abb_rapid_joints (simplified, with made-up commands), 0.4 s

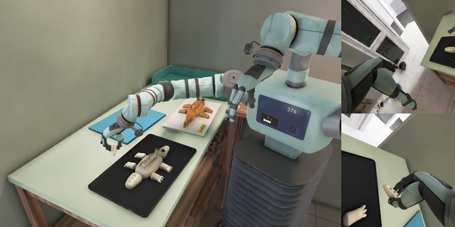R joints 68 63 -41 89 82 -119 100, 614 -376 952, -10 -16 -98, 83 -55 0, 17, tips 13 23 105, 18 53 105, 4 53 105. L joints 147 53 -91 98 133 -99 106, 467 26 1215, 0 0 -100, -100 0 0, 81, tips 13 10 103, 18 -89 104, 3 -90 105. Torso joints 194. Base. Camera 936 278 1474, -60 -65 -47, -74 67 2
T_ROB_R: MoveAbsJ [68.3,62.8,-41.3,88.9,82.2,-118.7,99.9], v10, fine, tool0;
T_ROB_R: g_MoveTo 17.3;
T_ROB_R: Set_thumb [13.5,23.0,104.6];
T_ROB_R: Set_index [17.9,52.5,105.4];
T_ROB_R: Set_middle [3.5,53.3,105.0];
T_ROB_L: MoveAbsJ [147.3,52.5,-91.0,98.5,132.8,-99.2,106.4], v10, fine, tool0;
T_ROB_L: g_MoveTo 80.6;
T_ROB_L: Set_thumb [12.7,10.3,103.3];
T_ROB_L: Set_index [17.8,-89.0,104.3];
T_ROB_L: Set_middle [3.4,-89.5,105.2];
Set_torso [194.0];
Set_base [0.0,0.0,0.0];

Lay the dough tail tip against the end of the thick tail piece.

T_ROB_R: MoveAbsJ [78.8,50.1,-48.9,76.2,90.7,-137.5,127.5], v200, fine, tool0;
T_ROB_R: g_MoveTo 2.8;
T_ROB_R: Set_thumb [13.9,29.1,103.3];
T_ROB_R: Set_index [17.6,47.6,103.9];
T_ROB_R: Set_middle [3.5,52.1,104.3];
T_ROB_L: MoveAbsJ [147.3,52.5,-91.0,98.5,132.8,-99.2,106.5], v10, fine, tool0;
